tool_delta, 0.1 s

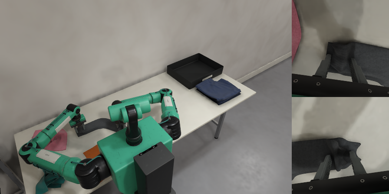R -223 1165 1019, 0 100 0, 93 0 -36, 44. L -528 1167 1002, 0 100 0, 83 1 56, 44. Base. Camera 2039, -2 65 76, 100 3 0

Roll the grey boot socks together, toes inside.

R501502506500500501500 L499502507500500500500 B500500500
